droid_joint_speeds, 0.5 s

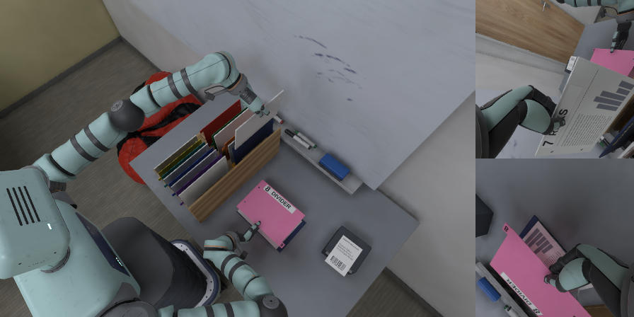R joints 67 52 -103 118 25 -90 -41, 481 -191 826, 100 1 -3, -3 -7 -100, 0, tips 14 34 104, 18 42 106, 5 42 105. L joints 104 21 -58 29 128 -81 -49, 684 -2 1135, 40 0 -92, 1 100 0, 0, tips 13 -33 104, 17 -44 105, 3 -45 104. Torso joints 252. Base. Camera 308 -381 1872, 26 37 -89, 73 -68 -8

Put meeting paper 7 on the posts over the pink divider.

[-0.02, -0.01, 0.00, -0.02, -0.01, 0.00, 0.01, 1.00, 0.000, 0.000, 0.000, 0.000, 0.000, 0.000, 0.000, 0.000, 0.000, 0.14, -0.13, 0.07, -0.35, 0.06, -0.14, -0.10, 1.00, 0.000, 0.000, 0.000, 0.000, 0.000, 0.000, 0.000, 0.000, 0.000, 0.000, 0.000, 0.000, 0.000]
